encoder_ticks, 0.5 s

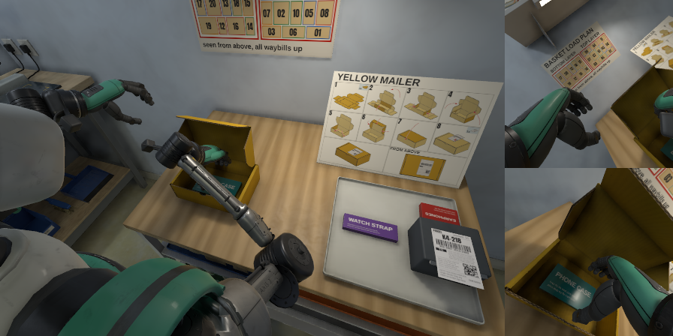R joints 54 17 -53 118 16 -108 58, 477 -1 874, 0 0 -100, 100 -1 0, 87, tips 15 -4 124, 21 98 125, 4 98 125, -13 98 122, -27 97 106. L joints 54 73 -24 143 49 -61 48, 488 165 1068, 51 -16 -84, -80 28 -54, 44, tips 15 -17 125, 21 -76 125, 4 -77 125, -12 -77 121, -28 -79 109. Torso joints 189. Base. Camera 102 -327 1392, 61 30 -73, 35 -93 -9
2667,2240,1448,3390,2229,820,2709,87,15,-4,124,21,98,125,4,98,125,-13,98,122,-27,97,106,2662,2883,1777,3673,2609,1351,2594,44,15,-17,125,21,-76,125,4,-77,125,-12,-77,121,-28,-79,109,189,0,0,2048

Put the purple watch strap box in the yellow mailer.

2565,2396,1540,3615,2285,767,2705,87,15,-4,124,21,98,125,4,98,125,-13,98,122,-28,99,105,2663,2882,1776,3672,2609,1350,2594,44,15,-18,124,21,-77,125,4,-77,125,-12,-77,121,-28,-79,109,189,0,0,2048
